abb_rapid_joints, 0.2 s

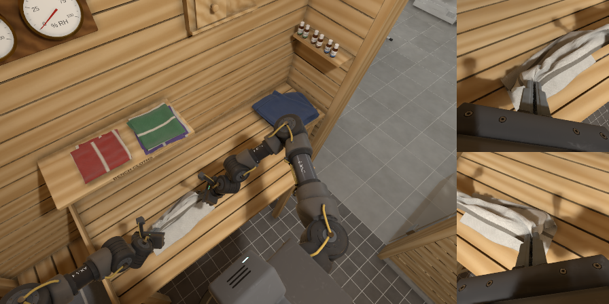R joints 88 41 -119 119 -31 -34 -65, 521 -176 121, 46 33 -83, 59 -81 0, 2. L joints 89 24 -119 113 -33 -33 -59, 519 59 121, 40 -40 -83, -69 -72 1, 3. Torso joints 805. Base. Camera 122 47 1189, 39 -37 -85, -66 -75 2
T_ROB_R: MoveAbsJ [87.9,41.1,-118.8,118.7,-31.4,-34.0,-65.5], vmax, fine, tool0;
T_ROB_R: g_MoveTo 2.4;
T_ROB_L: MoveAbsJ [88.9,23.6,-119.0,113.1,-33.1,-33.0,-58.5], vmax, fine, tool0;
T_ROB_L: g_MoveTo 2.7;
Set_torso [805.1];
Set_base [0.0,0.0,0.0];

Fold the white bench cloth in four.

T_ROB_R: MoveAbsJ [93.2,39.3,-117.6,119.1,-39.5,-31.5,-55.1], vmax, fine, tool0;
T_ROB_R: g_MoveTo 1.2;
T_ROB_L: MoveAbsJ [93.5,22.1,-117.0,112.5,-39.0,-28.4,-52.5], vmax, fine, tool0;
T_ROB_L: g_MoveTo 0.0;
